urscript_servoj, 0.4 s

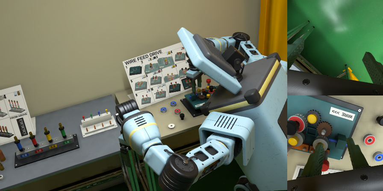R joints 130 56 -86 122 -80 97 -103, 426 -245 140, 0 0 -100, 19 98 0, 42. L joints 27 109 25 116 117 -100 33, 373 421 248, 0 0 -100, 0 100 0, 110. Torso joints 359. Base. Camera -249 1123 1118, 51 -67 -54, -84 -53 -14
servoj([2.2634, 0.9849, -1.5053, 2.1326, -1.3883, 1.6913, -1.7928]) # right
rq_move(157) # right
servoj([0.4779, 1.9085, 0.4336, 2.0201, 2.0444, -1.7396, 0.5749]) # left
rq_move(0) # left
set_torso([0.359])
set_base([0.000, 0.000, 0.0000])

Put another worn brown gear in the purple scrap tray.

servoj([2.2819, 1.0737, -1.5267, 2.2078, -1.3808, 1.6809, -1.7685]) # right
servoj([0.4761, 1.9090, 0.4328, 2.0209, 2.0429, -1.7382, 0.5752]) # left
set_base([0.000, 0.000, -0.0001])
